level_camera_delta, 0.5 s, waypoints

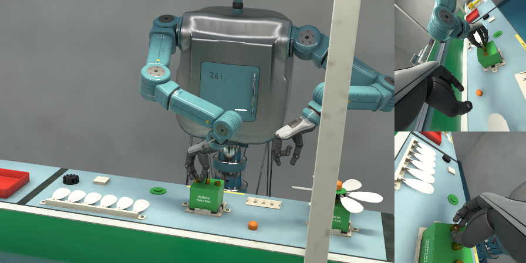R 33 709 1715, 0 100 0, -66 0 75, 16, tips 13 31 123, 24 63 125, 6 62 124. L 286 607 1617, 0 100 -1, 97 0 25, 16, tips 15 -25 124, 16 -68 125, 7 -44 74. Base. Camera 810, 1 31 95, 100 -5 0

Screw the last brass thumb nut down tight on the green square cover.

R500502501500521501497t502504500i499498500m500499500 L500500500500500500499t500500500i500500500m500500500 B500500500
